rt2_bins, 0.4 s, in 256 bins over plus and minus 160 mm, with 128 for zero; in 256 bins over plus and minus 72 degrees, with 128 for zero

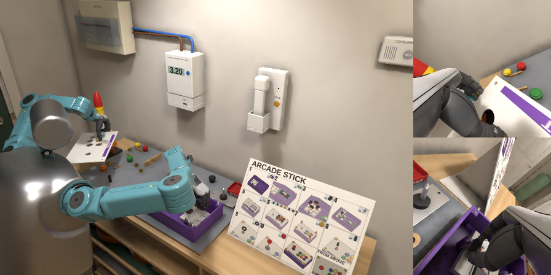R 470 -413 69, 0 0 -100, -1 -100 0, 12, tips 15 28 124, 15 66 126, 7 45 63. L 502 210 184, 3 2 -100, -88 -47 -4, 65, tips 16 -7 124, 21 -88 125, 4 -86 125. Base. Camera -236 -981 842, 71 53 -46, 60 -80 -1

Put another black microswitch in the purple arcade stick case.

0 127 127 126 128 128 128 255 128 128 128 128 128 128 128 128 128 128 128 128 128 128 128 122 128 128 128 128 128 128 128 128 128 128 128 128
